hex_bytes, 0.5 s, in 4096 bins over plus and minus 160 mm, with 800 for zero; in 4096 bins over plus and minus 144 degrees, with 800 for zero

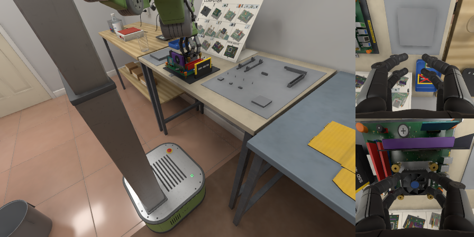R 25 321 875, 0 100 0, -56 0 83, 52, tips 18 -34 146, 18 34 146, -18 34 146, -18 -34 146. L -90 241 1114, 0 100 0, -56 0 83, 28, tips 18 22 146, 18 -22 147, -18 -23 147, -18 22 146. Base. Camera 1193, -9 66 74, 99 13 0

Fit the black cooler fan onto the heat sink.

8017FD89C800800800B588008008008008008008008008008008008008057FB7FB800800800C7A800800800800800800800800800800800800800800800
